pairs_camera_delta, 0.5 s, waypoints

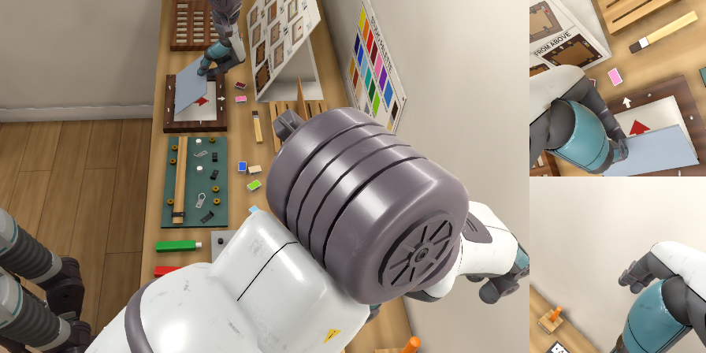R 146 114 497, -4 64 76, 94 -24 25, 119, tips 21 -14 152, 30 130 154, 6 130 155. L -153 -272 1365, -70 49 52, -66 -18 -73, 0, tips 21 -51 153, 25 -66 155, 8 -56 79. Base. Camera 988, 4 -64 -76

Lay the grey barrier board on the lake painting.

R: position x=+0 y=+0 z=+0 | L: position x=-2 y=+12 z=+13 rotation rx=+1.8 ry=-0.2 rz=+0.5 thumb thumb_x=+5 thumb_y=-30 thumb_z=-14 index index_x=+6 index_y=+31 index_z=-15 middle middle_x=+0 middle_y=+1 middle_z=+1 | base forward=+0 left=+0 turn_left=+0.0
